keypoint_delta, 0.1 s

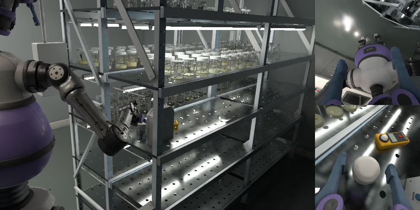R -79 541 1404, 30 59 75, 93 0 -37, 90. L -626 3 1287, 0 100 0, 100 0 0, 100. Camera 934, 1 29 96, 100 -2 0

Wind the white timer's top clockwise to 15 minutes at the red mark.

R500500500537500485463500515 L500500500
